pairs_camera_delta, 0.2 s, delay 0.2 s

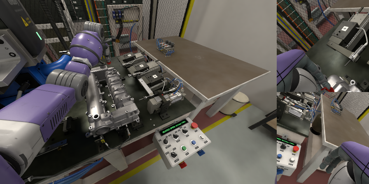R 526 218 205, -1 69 72, -8 -72 69, 65, tips 16 7 124, 24 86 125, 6 87 125, -10 40 66. L -206 -219 649, 0 71 71, 17 70 -70, 0, tips 15 -41 123, 23 -56 125, 6 -56 125, -10 -43 56. Base. Head 6 45. Camera 1426, 0 -71 -71

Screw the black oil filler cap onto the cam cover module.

R: position x=+0 y=+0 z=+0 grip=-1 thumb thumb_x=+0 thumb_y=+0 thumb_z=+0 index index_x=+0 index_y=+0 index_z=+0 middle middle_x=+0 middle_y=+1 middle_z=+0 ring ring_x=+0 ring_y=+0 ring_z=+0 | L: position x=+15 y=+16 z=+20 rotation rx=+0.0 ry=+0.0 rz=+0.0 thumb thumb_x=+0 thumb_y=-10 thumb_z=-4 index index_x=-1 index_y=+6 index_z=-2 middle middle_x=-1 middle_y=+6 middle_z=-3 ring ring_x=+0 ring_y=+1 ring_z=+0 | base forward=+0 left=+0 turn_left=+0.0
